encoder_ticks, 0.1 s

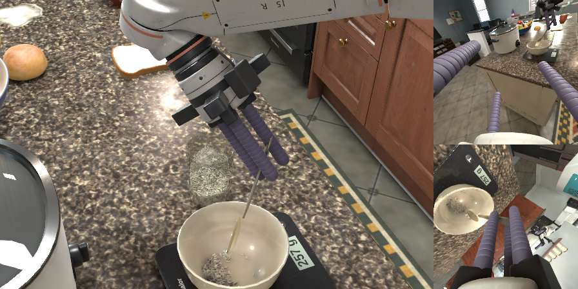R joints 121 22 -22 45 91 -153 111, 610 -437 185, -39 57 -72, -92 -30 26, 24. L joints 101 61 75 127 -2 12 87, 609 32 229, 57 -81 -12, -82 -57 0, 116. Torso joints 734. Camera 902 75 735, -29 -69 -66, -92 38 1
3425,2304,1796,2563,3084,307,3309,24,3200,2741,2896,3494,2029,2182,3042,116,734

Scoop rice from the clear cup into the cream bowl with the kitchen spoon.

3420,2319,1825,2545,3095,279,3373,0,3199,2742,2897,3494,2029,2181,3042,116,734
